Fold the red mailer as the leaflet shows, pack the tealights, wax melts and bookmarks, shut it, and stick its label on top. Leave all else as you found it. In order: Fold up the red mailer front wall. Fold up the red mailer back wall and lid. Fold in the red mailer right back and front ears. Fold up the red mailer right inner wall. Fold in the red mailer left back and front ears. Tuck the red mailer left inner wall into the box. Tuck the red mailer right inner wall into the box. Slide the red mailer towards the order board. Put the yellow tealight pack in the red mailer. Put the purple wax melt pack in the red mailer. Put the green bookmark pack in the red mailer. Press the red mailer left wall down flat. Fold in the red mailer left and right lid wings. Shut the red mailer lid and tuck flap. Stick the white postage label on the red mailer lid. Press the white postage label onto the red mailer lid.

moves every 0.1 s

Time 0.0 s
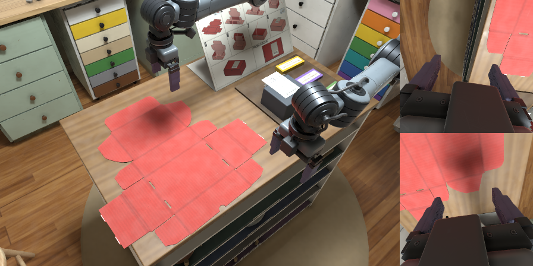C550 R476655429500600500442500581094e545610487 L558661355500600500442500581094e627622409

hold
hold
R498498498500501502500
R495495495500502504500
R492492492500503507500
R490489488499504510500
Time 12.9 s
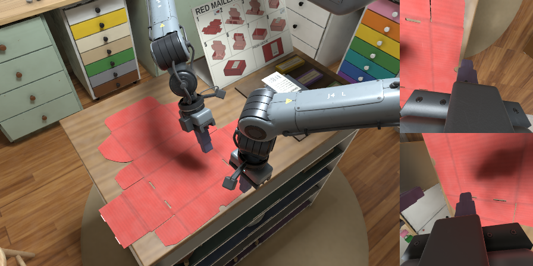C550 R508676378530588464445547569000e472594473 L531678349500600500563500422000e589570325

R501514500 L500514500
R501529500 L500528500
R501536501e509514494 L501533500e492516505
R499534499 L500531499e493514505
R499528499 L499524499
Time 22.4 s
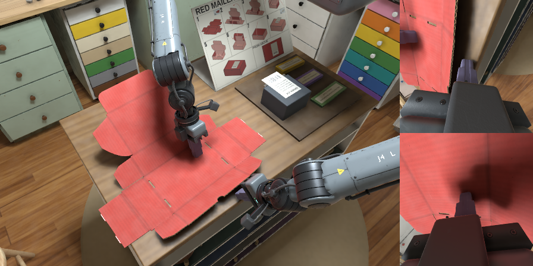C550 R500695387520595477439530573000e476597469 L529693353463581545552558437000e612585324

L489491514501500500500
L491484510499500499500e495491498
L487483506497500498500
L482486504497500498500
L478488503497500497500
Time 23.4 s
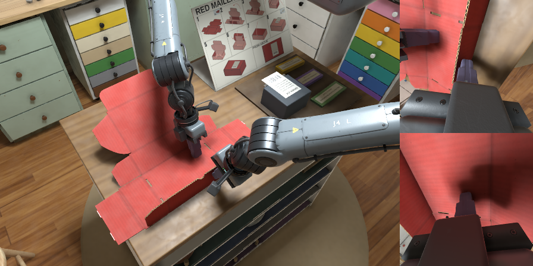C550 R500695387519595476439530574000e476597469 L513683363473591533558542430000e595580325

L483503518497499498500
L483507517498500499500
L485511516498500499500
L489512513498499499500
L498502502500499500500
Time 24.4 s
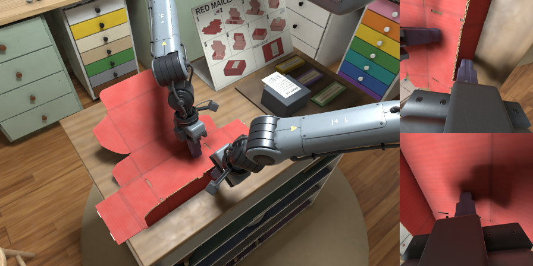C550 R500695387519595476439530573000e476597469 L514683361472590534557544431000e594580325

L517508482507500505500
R503504502 L517509483507499505540
R503485502 L527499484502497500500
R502464504 L534485487497495494500
R493454510 L530479498495491491500
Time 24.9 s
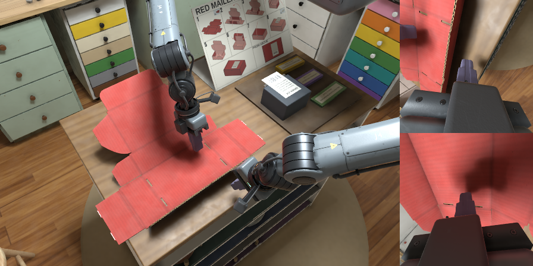C550 R500685388519595476439531573000e473593471 L528681353471589535562546436000e609578322

R486457521499500499500e479475527 L521479512495489490500
R481465532 L517480522495488489500
R478472538 L515480523495487489500e493488499
R477475540 L515483525495487489500
R476476540499500499500 L514488528495487490500
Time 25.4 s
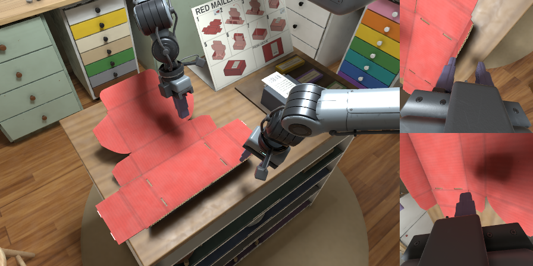C550 R490668404520595475440532573000e463582491 L536671364481596522581528448040e610572321

R476476540 L511496533495486491500
R476476540 L509503538495486492500
R476476539500499499500 L508507541495486492500
R476477540e500481541 L508509541495485492500
R475478540499500499500 L508510541494485493500e447511519
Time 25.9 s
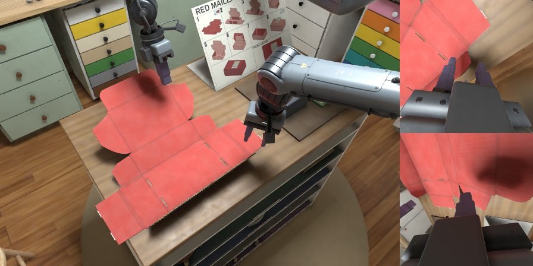C550 R476654429521594474440533572000e461574516 L542673386492599507596509473040e591576326

R475481540498500498500 L507510541495485493500
R473488540495500495500 L503517540496487494500
R471495538492500493500 L499527536496490495500e455520532
R470503538491500492500 L493536529498494497500e466521530
R472510534489500491500 L489538519
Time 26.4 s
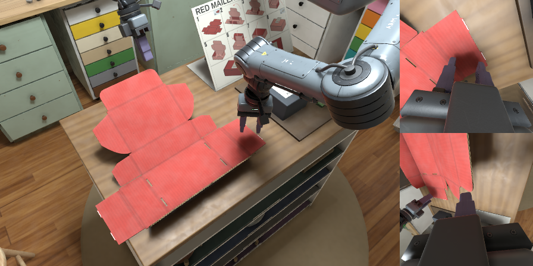C550 R460650450531587462444549567000e467570540 L541687405500600500600500491040e566586341

R479523525487500489500 L493525509
R488536516487500489500 L498508503
R496544505487500489500
R501548498487500489500
R506548492487500490500e499529480
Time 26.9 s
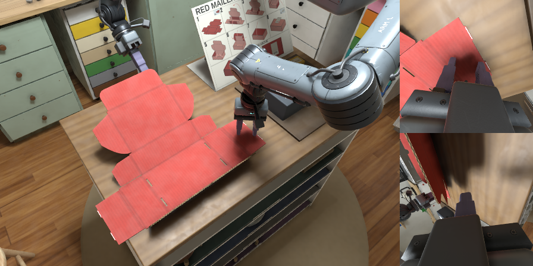C550 R456672455548567443457575551000e470580541 L540691406500600500600500491040e564590344

R511547486488501491500e499532476 L500500500
R516544481489501491500
R518539479491500492500
R512524485494500496500
R504508494498501499500
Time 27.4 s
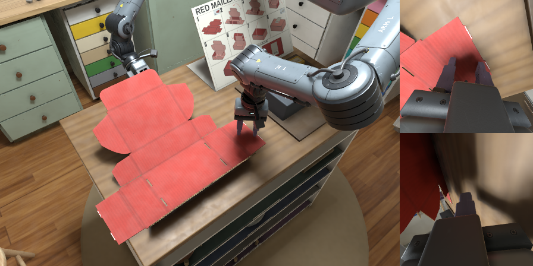C550 R463690446556549433468587538000e470597527 L540691406500600500600500491040e564590344

hold
hold
R511500486 L500506498500501500500
R522500474500501500500 L500512496500503500500
R528501468500502500500 L501515495500503500500
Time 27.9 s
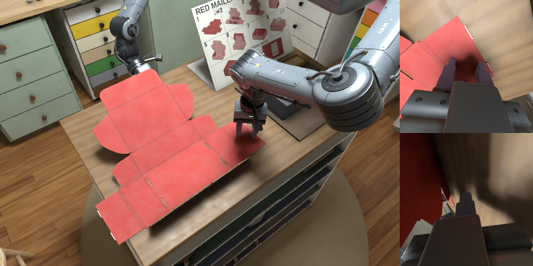C550 R469690439555550433469587539000e471599528 L540694405500600500599500488040e565591344

R527501470 L500513496500502500500
R525500470500501500500 L499508497
R525500470500502500500e502508494 L499508497499501500500
R526500470
R525500471500501500500
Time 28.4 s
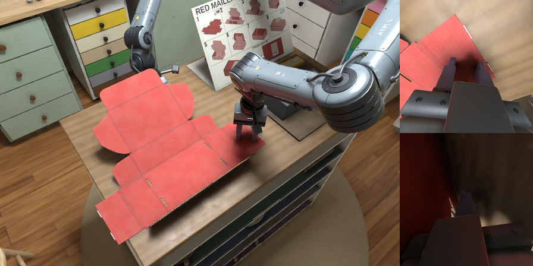C550 R484691423553550432470587540000e473604525 L540695405500600500599500487040e565592344

R519501473
R514503476
R512503478
R512501479
R509493484501501502500
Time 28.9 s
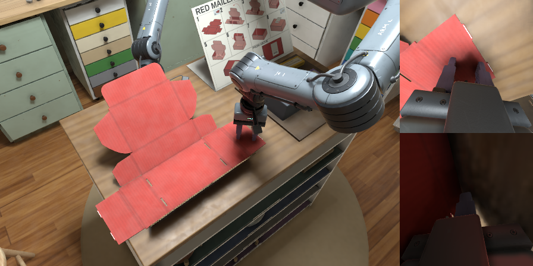C550 R491692410553550431470587540000e475609517 L540695405500600500599500487040e565592344

R506486489504501503500
R506483491506500505500e492488498
R507484489507500506500e491487494
R509488488510500507500
R511491486511500508500
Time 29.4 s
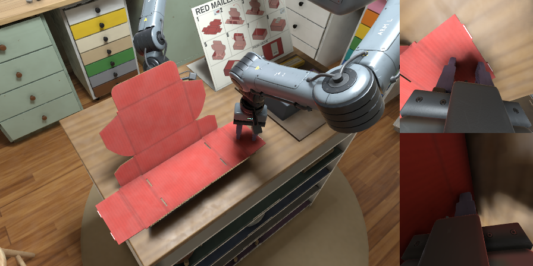C550 R495684405546565439461576552000e472604515 L540695405500600500599500487040e566592344

R512493484511499508500
R512496484511499508500
R513499483511500508500
R514502482510500508500
R514506482509499507500
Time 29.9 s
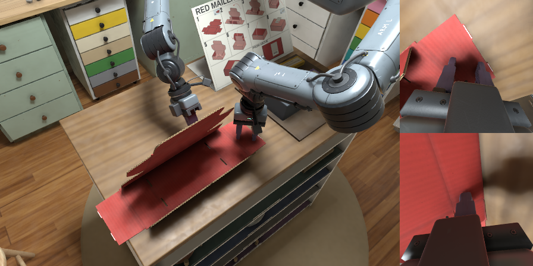C550 R501684396534582454450557566000e470602500 L540695405500600500599500487040e566592344

R513509483508499506500
R512513485506500504500
R510515488505500503500
R508512492503500502500 L500508499
R506509497501500500500
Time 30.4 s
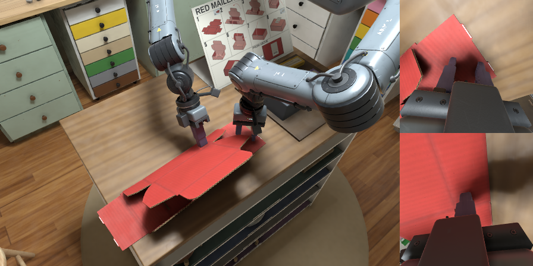C550 R504687391528588463446547570000e472602487 L539695404500600500599500487039e566592344

R502502504497500497500
R497494510494500495500e494499523
R493491515492500494500e493497531 L501508500500501500500
R490491516491500493500
R490495516490500491500
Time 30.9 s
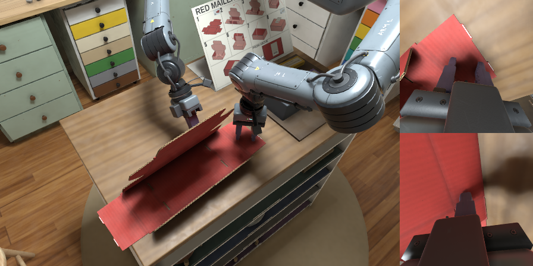C550 R501683397537579451452561563000e470602499 L539695404500600500599500487039e566592344

R490497516489500491500
R489500516488500491500
R488502517489500492500
R483502525493500495500
R478501534 L501505500500501500495
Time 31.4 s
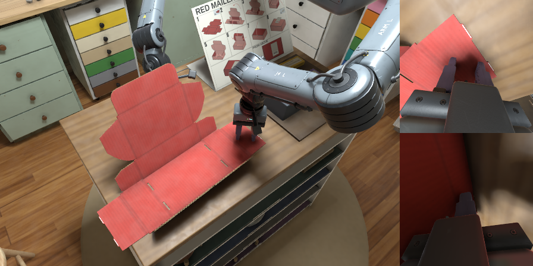C550 R493683408546564439461576551000e471604515 L539695404500600500599500487039e566592344

R475500539500500500500e497486528 L501487500
R475498539502500501500e497483526 L501466500
R475494537504500503500e498481525 L499452498e495468492
R475490536506500505500e497479523 L498452496500502500500e492456493
R475486537509500506500e497476521 L491461485501506502500e503458487
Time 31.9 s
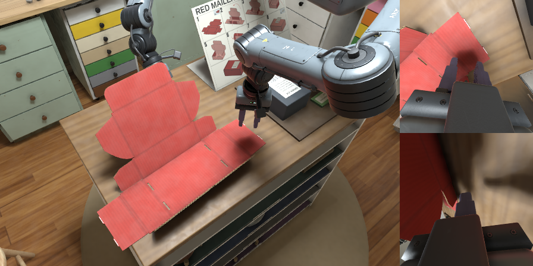C550 R479680429542571444457570557000e470594530 L538675403499600500599502484034e564579341

R476483536511500508500e497475519 L483472473503510504500e521468480
R477481534512500509500 L479485465504513505500e532485476
R479482533512500508500 L477495462504515506500e535496478
R486489521508500505500 L475500461504516506500
R496497506 L475500460503516507500
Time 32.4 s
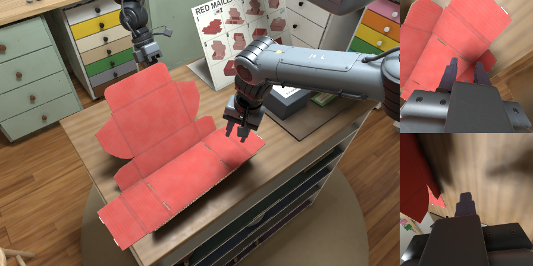C550 R469671445532585457449553568000e469583539 L526669383490599509590513459034e579570330

R500500499 L476500460503515507500
L476501461504515507500
L475501461504516507500
L476500460504516507500
L476500461504515507500e502495499
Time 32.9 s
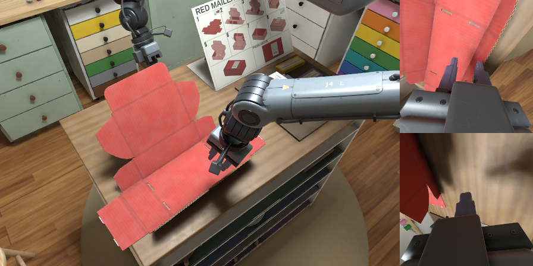C550 R469671444532585458449553568000e469583539 L513669362481596521572528437034e588569326

L477501462503515506500e496497501
L479509466503514506500e491504503
L484517472503511505500
L490512484501506504500
hold
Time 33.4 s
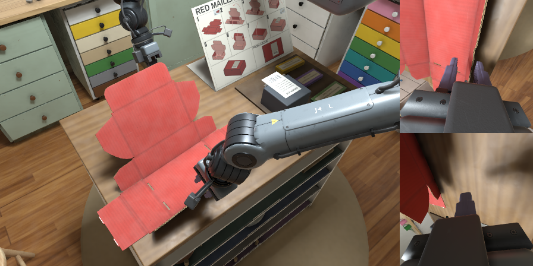C550 R469671444532585458449553568000e469582538 L504674348478593529556536426034e584570327

hold
hold
hold
hold
L503500496500498500500
L506503493500497499500
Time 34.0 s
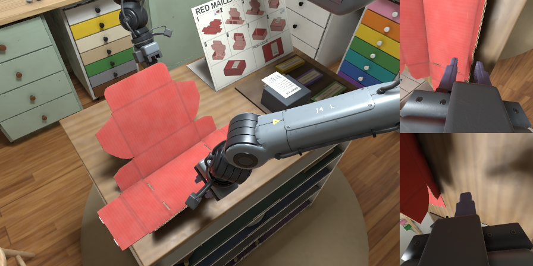C550 R469671444532585458449553568000e469583538 L505674347478593528557536426034e585571327

L502516499
L494530507500499500500
L491537512
L492535511
L495521506
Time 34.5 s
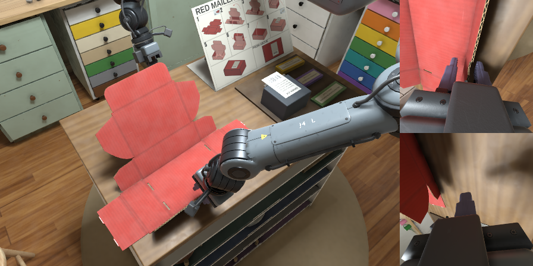C550 R469672444532585458449553568000e469583538 L503689350478593528559536428034e580580331

L498507502
hold
L500500500500500500466
hold
hold
hold
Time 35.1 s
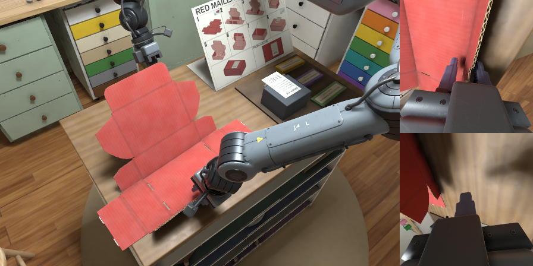C550 R469671444532585458449553568000e469583538 L502691350478593528559536428034e579581332

hold
hold
hold
hold
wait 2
R500500500500499501500 L501500501
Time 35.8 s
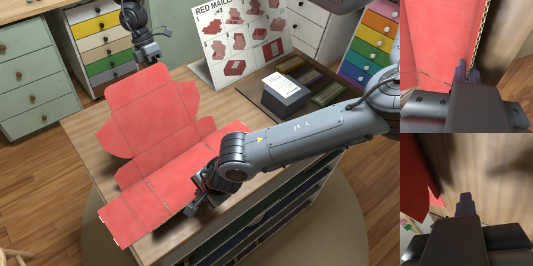C550 R469672444532585458449553567000e469583538 L502691350477593528559536428007e579581332

R498499502499495505500 L502501503500496500500
R495499504497490508500 L504501506500492500500
R494499506497488510500 L506501510500488500500
R494498505497487511500 L507501513500484500500
R495498505497487511500 L508501515500482500500
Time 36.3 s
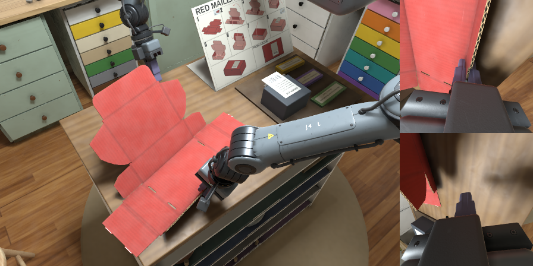C550 R467671446527587459431547555000e469581540 L504691354473593523571536439007e584583329

R494498505496488510500 L508501517500482500500
R494498505496488510500 L507501518500482500500e508504498
R494498506497488510500 L506501519501482500500
R494498505497488510500 L506501519501483499500
R494499505497488511500 L507501520501483499500
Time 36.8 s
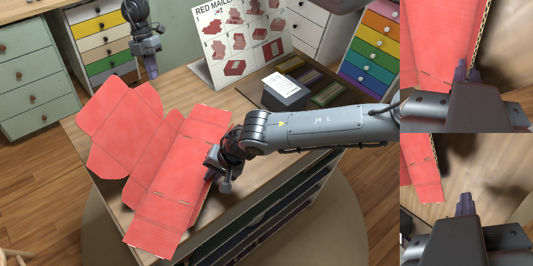C550 R463670449518589458411533531000e470579543 L508691365465593511588536470007e590586328

R494499504497488511500 L506501521501482499500
R494499503496488510500 L505501521501482499500
R492500499495487509500 L504501522501483499500
R490503494495487509500 L503501523501483500500
R488507488494487508500 L502501522501483500500
